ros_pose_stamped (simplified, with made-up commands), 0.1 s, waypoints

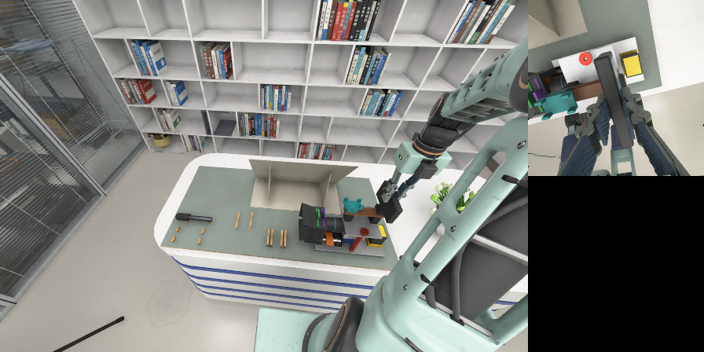R 428 -209 301, 0 1 -100, 0 -100 -1, 17. Base. Camera 1 143 786, 69 7 -72, 11 -99 0
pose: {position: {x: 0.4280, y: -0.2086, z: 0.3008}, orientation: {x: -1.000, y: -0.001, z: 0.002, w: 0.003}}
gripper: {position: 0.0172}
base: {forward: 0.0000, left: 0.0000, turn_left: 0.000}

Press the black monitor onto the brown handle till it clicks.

pose: {position: {x: 0.4281, y: -0.2087, z: 0.3028}, orientation: {x: -1.000, y: -0.003, z: 0.001, w: 0.000}}
gripper: {position: 0.0324}
base: {forward: 0.0000, left: -0.0005, turn_left: 0.000}
